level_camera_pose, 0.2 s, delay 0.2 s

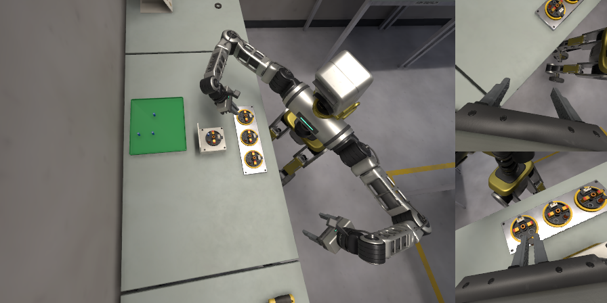R 129 849 519, 62 78 -5, -8 0 -100, 11. L 404 776 12, -27 91 32, 77 0 64, 84. Base. Camera 953, 10 93 34, 99 -10 0
R532712380562578495492500400011 L601694253473591532577500564084 B500500500

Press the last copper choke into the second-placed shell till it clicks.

R542720380562578510515500401000
